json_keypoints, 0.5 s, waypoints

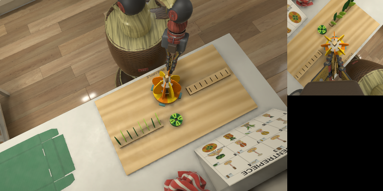R 359 126 178, 24 -12 -96, -43 -90 0, 2. Camera 780 29 1028, -34 -4 -94, 12 99 -8
{"arm": {"points": [329.8, 140.1, 293.2, 363.7, 135.6, 177.7, 354.3, 116.0, 177.7]}}

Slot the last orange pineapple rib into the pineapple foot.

{"arm": {"points": [330.0, 139.5, 282.0, 363.6, 134.6, 166.5, 355.1, 116.5, 166.5]}}
